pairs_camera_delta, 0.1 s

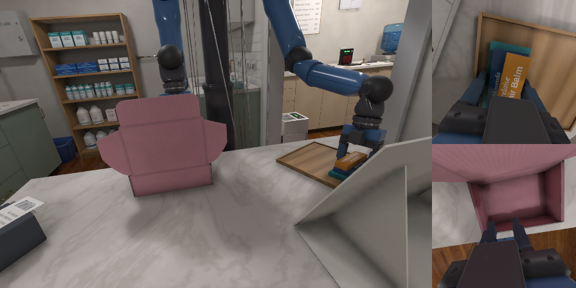R -112 -38 682, 10 97 21, -98 13 -12, 35. L 411 68 639, -6 95 31, -57 -29 77, 70. Base. Camera 378, -8 -91 -41

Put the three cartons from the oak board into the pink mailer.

R: position x=+0 y=+0 z=+0 | L: position x=+0 y=+0 z=+0 rotation rx=-0.1 ry=+0.0 rz=+0.0 grip=-9 | base forward=+0 left=+0 turn_left=+0.0
